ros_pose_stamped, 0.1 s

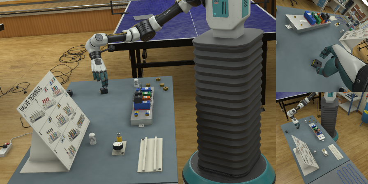R 451 -533 58, 0 1 -100, 64 77 1, 42, tips 15 19 124, 24 75 125, 6 76 125, -10 40 66, -22 39 60. Base. Camera 2030 822 795, -76 -54 -36, -55 83 -9
pose: {position: {x: 0.4506, y: -0.5329, z: 0.0576}, orientation: {x: 0.342, y: 0.940, z: 0.003, w: 0.000}}
gripper: {position: 0.0416}
thumb: {thumb_x: 0.0151, thumb_y: 0.0187, thumb_z: 0.1241}
index: {index_x: 0.0238, index_y: 0.0751, index_z: 0.1251}
middle: {middle_x: 0.0064, middle_y: 0.0756, middle_z: 0.1251}
ring: {ring_x: -0.0102, ring_y: 0.0399, ring_z: 0.0662}
little: {little_x: -0.0215, little_y: 0.0394, little_z: 0.0595}
base: {forward: 0.0000, left: 0.0000, turn_left: 0.000}

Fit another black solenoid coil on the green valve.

pose: {position: {x: 0.4497, y: -0.5341, z: 0.0433}, orientation: {x: 0.346, y: 0.938, z: 0.000, w: 0.002}}
gripper: {position: 0.0419}
thumb: {thumb_x: 0.0153, thumb_y: 0.0184, thumb_z: 0.1241}
index: {index_x: 0.0238, index_y: 0.0751, index_z: 0.1250}
ring: {ring_x: -0.0103, ring_y: 0.0398, ring_z: 0.0662}
little: {little_x: -0.0209, little_y: 0.0396, little_z: 0.0589}
base: {forward: 0.0001, left: 0.0000, turn_left: 0.000}
